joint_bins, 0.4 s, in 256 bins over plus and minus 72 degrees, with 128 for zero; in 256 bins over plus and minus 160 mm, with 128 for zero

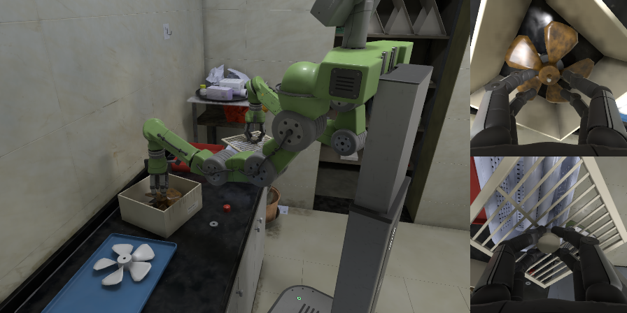R joints 10 -11 93 34 112 157 -108, 506 -273 195, 0 0 -100, -87 -50 0, 6, tips 20 -10 145, 18 12 145, -18 8 145, -18 -10 145. L joints 1 33 27 49 127 139 74, 637 211 113, 0 0 -100, -63 78 0, 43, tips 18 29 147, 18 -30 146, -18 -29 147, -18 29 147. Torso joints 644. Base. Camera -236 938 788, 52 -74 -43, -82 -58 0

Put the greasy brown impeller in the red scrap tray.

128 128 128 128 128 128 128 0 128 128 128 128 128 128 128 128 128 128 128 128 128 129 120 130 137 116 133 87 128 128 128 128 128 128 128 128 128 128 128 128 128 128 128 128
